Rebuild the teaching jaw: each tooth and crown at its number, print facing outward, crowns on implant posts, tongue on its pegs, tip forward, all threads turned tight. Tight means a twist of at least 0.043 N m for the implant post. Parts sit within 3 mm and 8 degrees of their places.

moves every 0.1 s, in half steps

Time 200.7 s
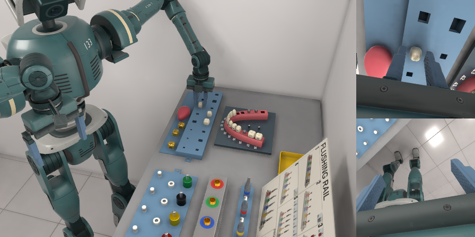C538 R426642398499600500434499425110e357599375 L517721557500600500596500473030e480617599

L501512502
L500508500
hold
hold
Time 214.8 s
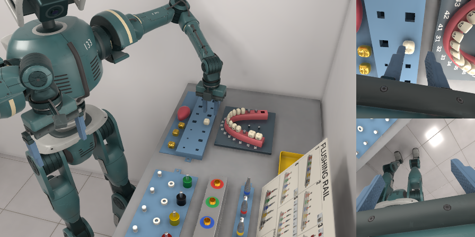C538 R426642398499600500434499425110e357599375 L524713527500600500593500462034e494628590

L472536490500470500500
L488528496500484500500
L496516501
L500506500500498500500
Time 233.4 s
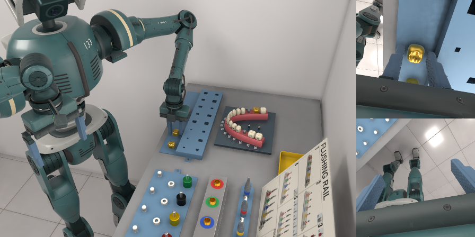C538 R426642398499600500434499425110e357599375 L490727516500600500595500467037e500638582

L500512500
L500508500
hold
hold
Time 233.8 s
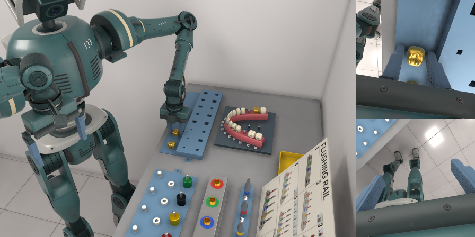C538 R426642398499600500434499425110e357599375 L490729516500600500595500467037e501639581

L500500500500500500463
hold
hold
hold
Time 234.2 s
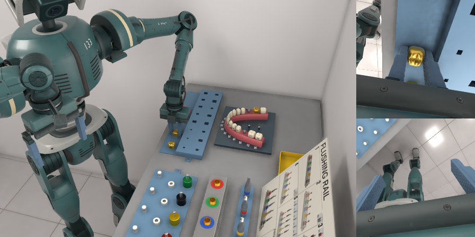C538 R426642398499600500434499425110e357599375 L490729516500600500595500467026e501639581

hold
hold
L500484500
L502464499
L509438499500490500500
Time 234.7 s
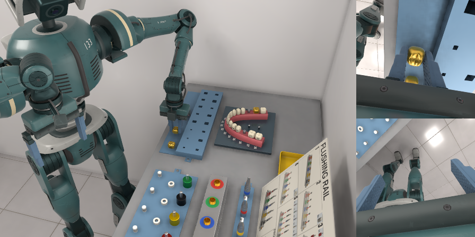C538 R426642398499600500434499425110e357598375 L490724516500600500595500468026e500638582

L522422497500478500500
L552424492500464500500
L582438486500452500500
L604460483498442501500
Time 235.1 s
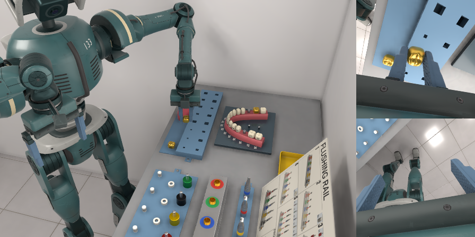C538 R426642398499600500434499425110e357598375 L504709514500600500600500497026e498632585

L613480482498436501500
L616494483500432500500
L617498484502432499500
L616500483500434500500
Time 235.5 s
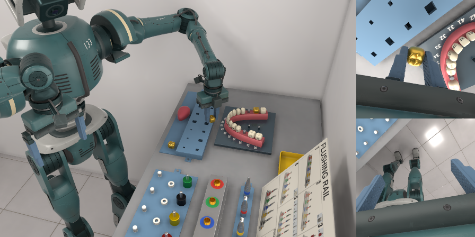C538 R426642398499600500434499425110e357598375 L528707510499600500589501546026e503635580

L616500483499436498500
L611502483501442497500e531518448
L604504486501450497500
L586512488501464497500
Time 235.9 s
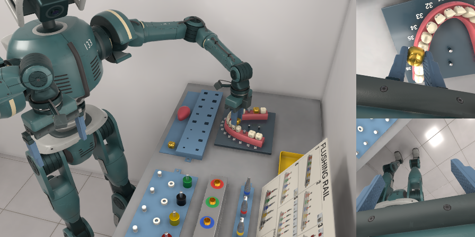C538 R426642398499600500434499425110e357599375 L552708506500600500563501577026e509639569

L562524492500476500500
L533530495502486499500
L510528501
L501518502
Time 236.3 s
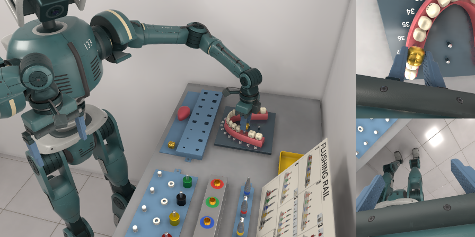C538 R426642398499600500434499425110e357599375 L558713506500600500556500583026e511643562

hold
hold
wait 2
L499502498500498500500
L501506497
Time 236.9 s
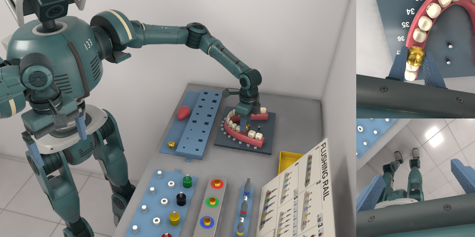C538 R426642398499600500434499425110e357599375 L558714505500600500556500583026e511643562

L502510499
L500510500
L498512501
L500512500
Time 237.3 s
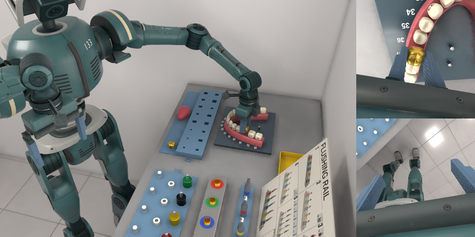C538 R426642398499600500434499425110e357599375 L558716506500600501556500583026e511644562

L500512500
L500510500
L500512500
L500512500
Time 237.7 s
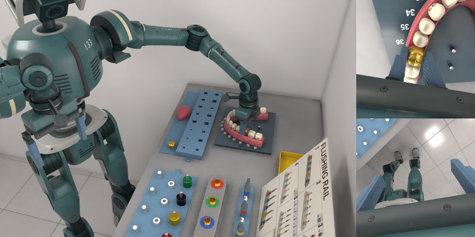C538 R426642398499600500434499425110e357599375 L558719505500600500556500583026e511645561

L500510500
L500506500
hold
hold
L500502500500500500510
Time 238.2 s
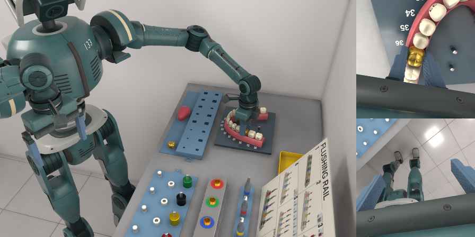C538 R426642398499600500434499425110e357599375 L558720505500600500556500583026e511645561

L500502500500500500507
hold
hold
hold
hold
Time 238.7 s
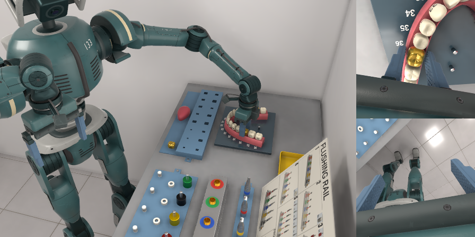C538 R426642398499600500434499425110e357599375 L558720505500600500556500583033e511645561

L500482500
L497464499498502501500
L481450496498518501500
L458446494500538500503
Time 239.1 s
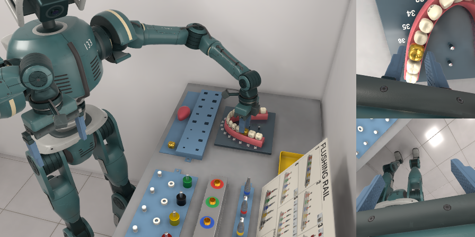C538 R426642398499600500434499425110e357599375 L556713505500600500560500580033e511643563

L430464492502562499500
L410486491500582500503
L407500490500592500500e487484531
L412502491500594500500
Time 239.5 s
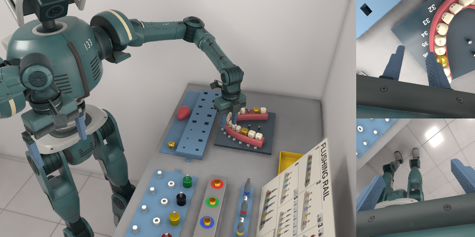C538 R426642398499600500434499425110e357599375 L539709503501600500593499536036e508639570

L418500489501594502500
L422500492501594502500
L424500491501594502500
L425502492500594500500
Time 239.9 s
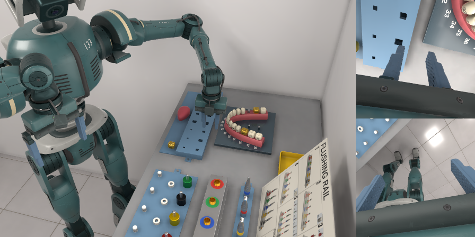C538 R426642398499600500434499425110e357599375 L522709501500600500594500467036e507638573

L425502492500594500500
L424502491501594502500
L421504490501594502500
L421508490500594500500e505508489
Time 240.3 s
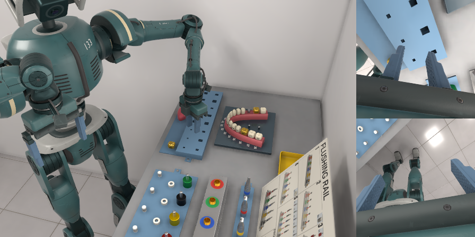C538 R426642398499600500434499425110e357599375 L507709500500600500558500419036e507640573

L420518491500592500500e509508482
L421530490500586500500e509522474
L437542492500570500500e508528476
L455550494500554500500
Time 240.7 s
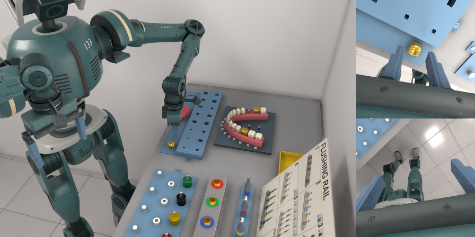C538 R426642398499600500434499425110e357599375 L491714498500600500496500400036e508644568

L476544497500538500500
L490532499501522502500
L498518501501510502500
hold
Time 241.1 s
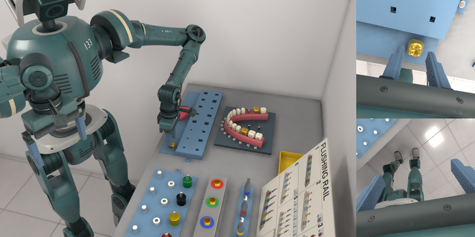C538 R426642398499600500434499425110e357599375 L486722497500600501472501404036e509647566

hold
hold
L500504500
L498510501500498500500
L498518501
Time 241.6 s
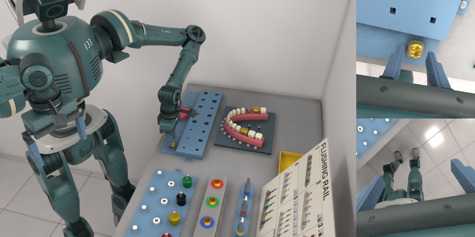C538 R426642398499600500434499425110e357599375 L486724497500600501472501404036e509648566

L500522500
L500520500
L501518502
L500512500
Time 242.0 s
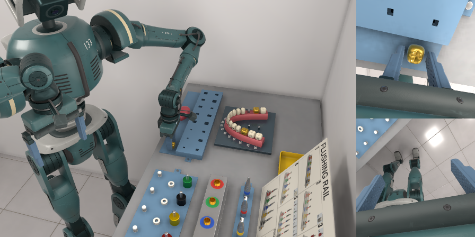C538 R426642398499600500434499425110e357599375 L486728498500600501472501404036e508649565

L498508501
hold
hold
hold
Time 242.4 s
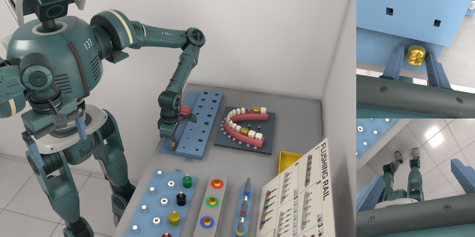C538 R426642398499600500434499425110e357599375 L486729498500600501472501404036e508650565

L502500499500500500464
hold
hold
hold
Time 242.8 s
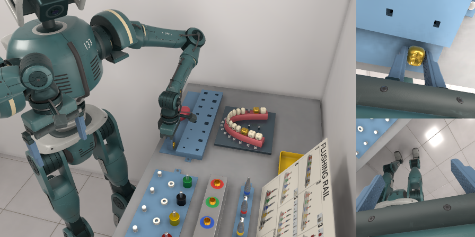C538 R426642398499600500434499425110e357599375 L486729498500600501472501404026e508650565

hold
hold
L500480500
L501458502500496500500
L512432507498474501500
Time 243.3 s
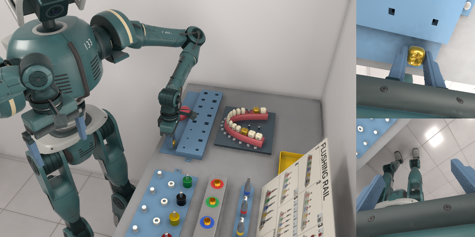C538 R426642398499600500434499425110e357599375 L486725498500600500473500404026e508648566

L529414514500446500500
L555422528500422500500
L579444539500408500500
L588468545500400500500
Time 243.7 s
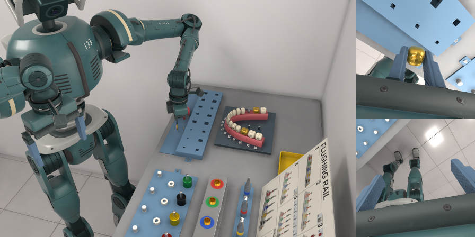C538 R426642398499600500434499425110e357599375 L497709503500600500525500403026e505638576

L585486544500398500500
L581496542500398500500
L580498540500398500500
L577500540500400500500
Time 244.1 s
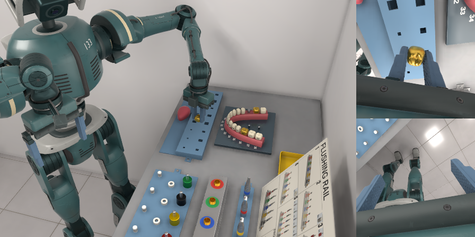C538 R426642398499600500434499425110e357599375 L515707512500600500585500448026e500632583

L574500539500400500500
L576500538502398499500
L576500538502398499500
L576500538500400500500
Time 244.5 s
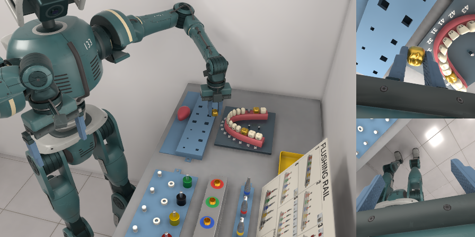C538 R426642398499600500434499425110e357599375 L529707519500600500599500511026e499631585

L577500540499400498500
L578500542500398500500
L584500543500398500500
L590500545500402500500
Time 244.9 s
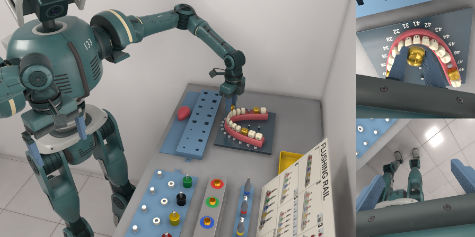C538 R426642398499600500434499425110e357599375 L548707529499600500557501582026e500632583

L592502547502406499500e521510474
L582510544501422497500e523510470
L567520535501442497500e520510472
L538530521502466499500e515514476
